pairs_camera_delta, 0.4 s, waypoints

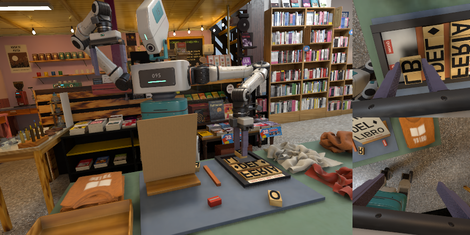R -299 -210 836, 8 98 20, -98 4 20, 128. L 298 155 846, 8 98 20, 21 18 -96, 50. Base. Camera 423, -8 -98 -20

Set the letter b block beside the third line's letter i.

R: position x=+0 y=+0 z=+0 | L: position x=-1 y=+3 z=+5 rotation rx=+0.0 ry=+0.5 rz=+0.1 grip=-5 | base forward=+0 left=+0 turn_left=+0.0
